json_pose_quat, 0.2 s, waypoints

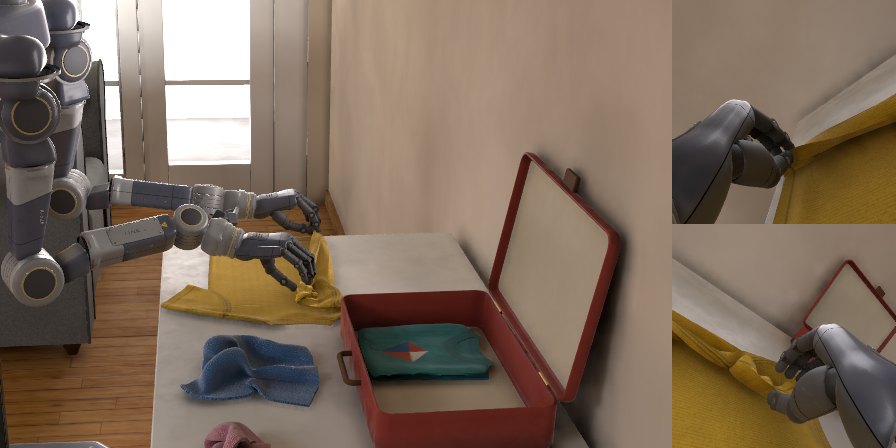R 554 -102 42, 56 -8 -82, 81 -12 57, 23, tips 15 28 125, 21 66 125, 4 65 125, -12 66 122, -28 68 109. L 600 190 31, 70 3 -71, -71 -2 -70, 0, tips 15 -47 121, 20 -59 126, 4 -55 124, -13 -50 121, -27 -52 109. Base. Camera 420 -1970 858, 10 93 -35, 99 -10 2
{"right": {"position": [0.554, -0.102, 0.042], "rotation": [0.225, 0.723, 0.624, 0.195], "gripper": 0.023, "thumb": [0.015, 0.028, 0.125], "index": [0.021, 0.066, 0.125], "middle": [0.004, 0.065, 0.125], "ring": [-0.012, 0.066, 0.122], "little": [-0.028, 0.068, 0.109]}, "left": {"position": [0.600, 0.190, 0.031], "rotation": [0.274, -0.663, 0.645, -0.262], "gripper": 0.000, "thumb": [0.015, -0.047, 0.121], "index": [0.020, -0.059, 0.126], "middle": [0.004, -0.055, 0.124], "ring": [-0.013, -0.050, 0.121], "little": [-0.027, -0.052, 0.109]}, "base": [0.000, 0.000, 0.000]}

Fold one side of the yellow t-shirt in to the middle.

{"right": {"position": [0.532, -0.101, 0.049], "rotation": [0.180, 0.729, 0.641, 0.161], "gripper": 0.034, "thumb": [0.015, 0.021, 0.124], "index": [0.021, 0.073, 0.125], "middle": [0.004, 0.072, 0.125], "ring": [-0.012, 0.073, 0.122], "little": [-0.028, 0.075, 0.109]}, "left": {"position": [0.599, 0.190, 0.032], "rotation": [0.273, -0.664, 0.645, -0.261], "thumb": [0.019, -0.073, 0.106], "index": [0.020, -0.035, 0.116], "middle": [0.005, -0.047, 0.120], "ring": [-0.013, -0.051, 0.121], "little": [-0.028, -0.053, 0.109]}}
